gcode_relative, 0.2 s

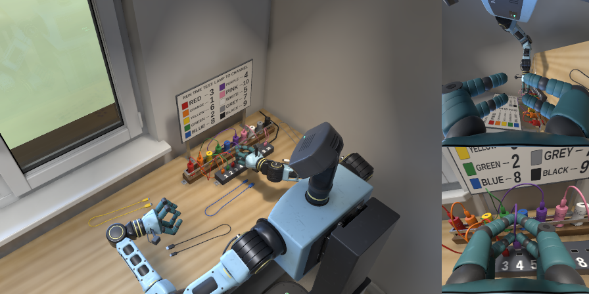R 574 -163 117, 98 4 -18, 2 -99 -13, 0, tips 18 -5 131, 19 5 133, -19 9 130, -19 -7 131. L 377 272 257, -27 -96 0, -17 4 -98, 20, tips 19 18 109, 19 -18 109, -19 -18 109, -19 18 109. Base. Camera -286 624 1294, 56 -44 -70, -64 -77 -2

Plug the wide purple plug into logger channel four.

T1 G91 G1 X-1.3 Y-0.5 Z-6.3 A0.0 B0.0 C0.0 S0.2
T2 G91 G1 X0.0 Y0.0 Z0.0 A0.0 B0.0 C0.0 S20.2
